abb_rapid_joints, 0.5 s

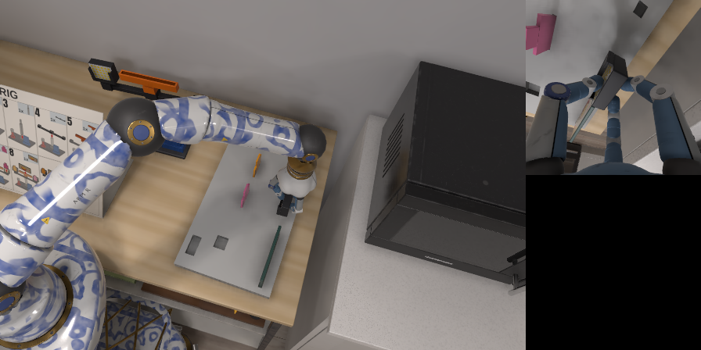R joints 25 65 -45 65 45 66 24, 472 -436 106, 1 -1 -100, -6 -100 1, 23, tips 0 -23 147, 15 9 146, -16 10 146. Torso joints 585. Base. Camera -3 -415 1018, 49 6 -87, 26 -96 8
MoveAbsJ [24.6,65.3,-45.4,64.7,45.1,65.9,23.9], vmax, fine, tool0;
g_MoveTo 23.5;
Set_thumb [0.0,-23.0,146.8];
Set_index [15.2,8.8,146.1];
Set_middle [-15.8,9.9,146.2];
Set_torso [584.9];
Set_base [0.0,0.0,0.0];

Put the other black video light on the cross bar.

MoveAbsJ [18.1,60.3,-44.0,69.1,41.0,65.0,15.3], vmax, fine, tool0;
g_MoveTo 8.4;
Set_thumb [0.0,-18.1,145.1];
Set_index [13.1,5.1,144.9];
Set_middle [-14.4,7.4,145.0];
Set_base [0.0,-0.1,0.0];
